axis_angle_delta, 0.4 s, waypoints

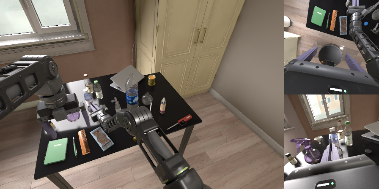R 829 -9 112, 95 26 -18, 26 -97 0, 8. L 457 75 375, 0 0 -100, 0 -100 0, 110. Camera 50 -34 834, 69 -31 -66, -41 -91 0

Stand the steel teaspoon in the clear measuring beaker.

right position: 0.0 0.0 0.0; rotation: 0.17 -0.98 0.07 0.1; gripper: 1.9
left position: 0.0 0.0 0.0; rotation: 0.05 -1.00 0.00 0.1
